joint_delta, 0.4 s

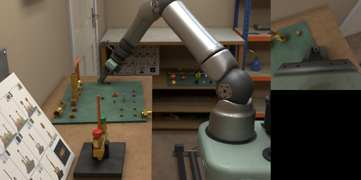R joints 43 46 -14 85 65 35 -88, 538 -505 27, 60 -15 -79, -24 -97 0, 29. Torso joints 477. Base. Camera 291 1065 549, 5 -94 -35, -100 -5 -2

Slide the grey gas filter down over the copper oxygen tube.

R501501501500501499498471
